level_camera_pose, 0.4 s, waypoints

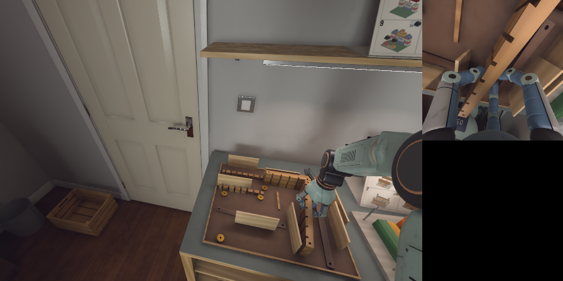R 395 623 376, 0 100 0, 92 -1 -38, 22, tips 0 -24 146, 13 10 143, -13 10 143. Base. Camera 1573, 0 60 80, 100 0 0
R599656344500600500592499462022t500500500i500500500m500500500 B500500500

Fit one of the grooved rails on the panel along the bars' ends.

R599643344500600500592499462008t500516493i496490497m504489496
